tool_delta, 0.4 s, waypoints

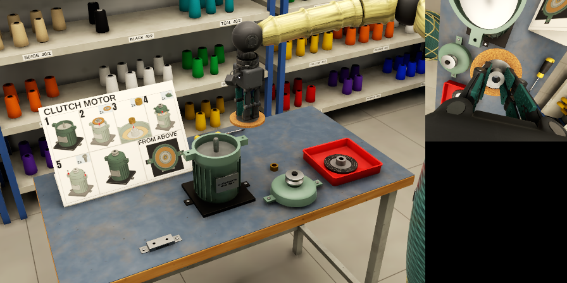R 85 660 1269, 1 100 0, -47 0 88, 28. Base. Camera 882, -2 52 86, 100 3 0

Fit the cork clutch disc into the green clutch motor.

R635445458500500500472 B500500500
